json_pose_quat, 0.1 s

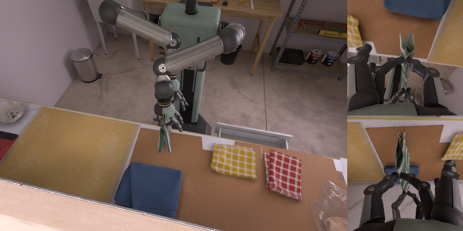R 478 -23 1135, 37 3 -93, -9 100 0, 1, tips 0 -24 144, 23 88 141, 0 -5 144, -23 77 146. L 601 -15 1136, 3 0 -100, 9 -100 0, 0, tips 0 9 143, 23 -78 145, 0 -9 143, -23 -78 145. Base. Camera 1174 148 1979, -59 -13 -79, -21 98 1
{"right": {"position": [0.478, -0.023, 1.135], "rotation": [0.187, -0.043, 0.981, 0.006], "gripper": 0.001, "thumb": [0.000, -0.024, 0.144], "index": [0.023, 0.088, 0.141], "middle": [0.000, -0.005, 0.144], "ring": [-0.023, 0.077, 0.146]}, "left": {"position": [0.601, -0.015, 1.136], "rotation": [0.001, 0.999, 0.045, 0.017], "gripper": 0.000, "thumb": [0.000, 0.009, 0.143], "index": [0.023, -0.078, 0.145], "middle": [0.000, -0.009, 0.143], "ring": [-0.023, -0.078, 0.145]}, "base": [0.000, 0.000, 0.000]}

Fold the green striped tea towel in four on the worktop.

{"right": {"position": [0.475, -0.025, 1.135], "rotation": [0.182, -0.069, 0.981, 0.011], "gripper": 0.000, "thumb": [0.000, -0.014, 0.141], "middle": [0.000, -0.016, 0.137]}, "left": {"position": [0.597, -0.012, 1.137], "rotation": [-0.001, 0.998, 0.066, 0.012], "thumb": [0.000, -0.010, 0.132], "index": [0.023, -0.079, 0.145], "middle": [0.000, 0.017, 0.128], "ring": [-0.023, -0.078, 0.144]}}
